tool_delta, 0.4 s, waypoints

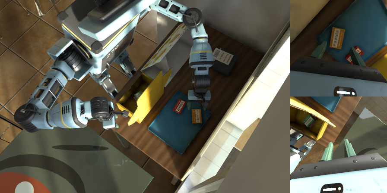R -207 1146 356, 14 99 3, 13 1 -99, 36. L 204 1342 488, -2 95 -30, -100 -1 4, 74. Base. Camera 2269, -5 92 39, 100 6 0

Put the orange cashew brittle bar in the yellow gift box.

R500500500500500500500 L503494525501500498496 B500500500
